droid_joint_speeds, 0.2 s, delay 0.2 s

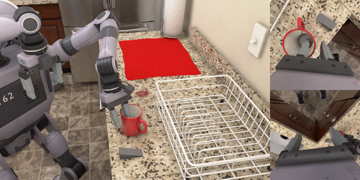R joints 147 3 -106 73 -33 98 -114, 341 7 245, 0 0 -100, 0 100 0, 94. L joints -51 146 59 99 -74 63 40, 514 164 70, 36 -10 -93, -31 -95 -2, 38. Torso joints 283. Camera 931 -332 678, -48 65 -59, 81 58 0

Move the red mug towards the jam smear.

[0.00, -0.01, 0.00, -0.01, 0.00, 0.00, 0.00, 0.00, 0.00, 0.00, 0.00, 0.00, 0.00, 0.00, 0.00, 1.00, 0.000]
